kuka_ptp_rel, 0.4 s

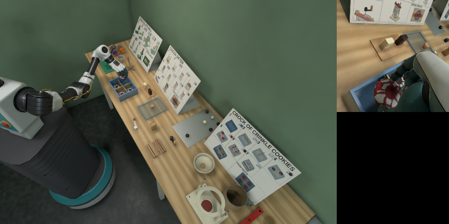R joints 54 -7 58 -45 -109 88, 600 -274 101, 3 -1 -100, -12 -99 1, 31, tips 15 15 124, 15 77 126, 6 45 63, -10 42 56, -22 42 51. Torso joints 295. Base. Camera -323 -931 1072, 57 18 -80, 31 -95 0

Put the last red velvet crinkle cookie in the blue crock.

PTP_REL {A1 -2.37, A2 0.17, A3 -3.06, A4 1.04, A5 3.94, A6 3.86}
GRIP(15.5)
